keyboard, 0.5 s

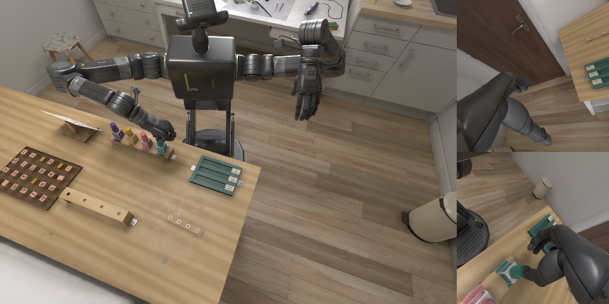R -248 766 570, -3 100 -1, 100 3 -1, 31, tips 15 24 123, 23 70 125, 7 70 125, -10 40 66, -21 39 60. L 248 565 570, 0 100 0, 1 0 100, 96, tips 15 12 123, 21 -106 124, 4 -106 125, -13 -107 122, -28 -104 102. Base. Camera 901, 2 84 55, 100 -2 0

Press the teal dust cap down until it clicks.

R> r25 s2 x1 thumb 0 0 1 L> a1 f1 s2
